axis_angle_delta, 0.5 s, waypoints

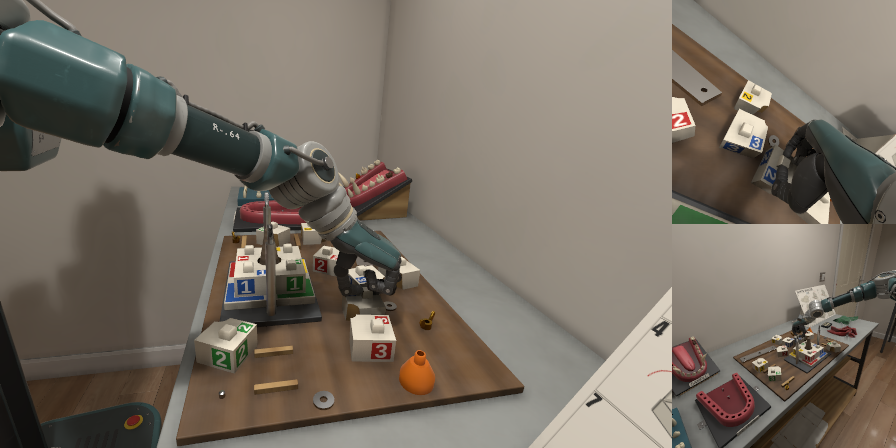R 600 -368 864, 0 0 -100, 98 -18 0, 4, tips 18 32 106, 18 59 107, 6 44 72, -10 40 64, -21 39 58. Camera 378 -785 1151, 34 88 -34, 94 -35 5

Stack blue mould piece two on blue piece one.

position: -0.2 0.0 5.3; rotation: 0.02 0.02 1.00 1.9; gripper: 0.0; thumb: 0.0 0.6 -0.3; index: 0.2 -0.9 -0.4; middle: 0.0 0.0 -0.6; ring: 0.0 0.0 -0.6; little: 0.1 0.1 -0.4
